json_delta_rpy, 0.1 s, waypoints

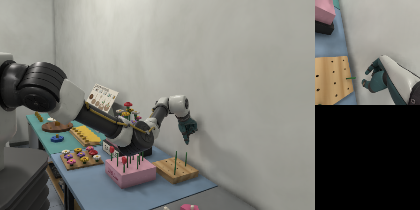R 534 -634 161, -7 -25 -97, 97 -26 0, 7, tips 15 31 124, 15 62 125, 7 44 74, -10 40 66, -21 39 59. Base. Camera -632 -452 587, 98 -3 -22, -2 -100 5

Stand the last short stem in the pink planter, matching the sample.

{"arm": {"position": {"x": 1.0, "y": 0.1, "z": -2.8}, "rotation": {"roll": 0.4, "pitch": -0.1, "yaw": -0.4}, "thumb": {"thumb_x": -0.1, "thumb_y": 0.7, "thumb_z": -0.1}, "index": {"index_x": -0.3, "index_y": -0.8, "index_z": 0.1}, "middle": {"middle_x": 0.0, "middle_y": -0.1, "middle_z": -0.3}, "ring": {"ring_x": -0.1, "ring_y": -0.5, "ring_z": -0.6}, "little": {"little_x": -0.1, "little_y": 0.5, "little_z": -0.6}}, "base": {"forward": -0.2, "left": -0.4, "turn_left": 0.0}}
